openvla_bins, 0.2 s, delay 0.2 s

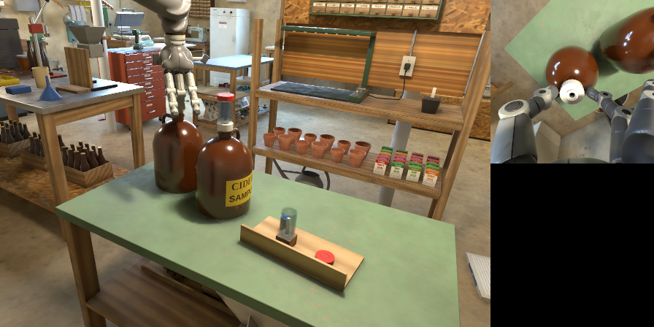R -211 -182 1030, -4 91 41, 37 39 -84, 53, tips 0 -39 176, 30 124 158, 0 37 178, -30 120 161. Base. Camera 538, 4 -91 -41

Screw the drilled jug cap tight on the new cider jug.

129 128 128 132 51 93 89 128 128 128 128 128 128 128 128 128 128 129 127 128 128 128
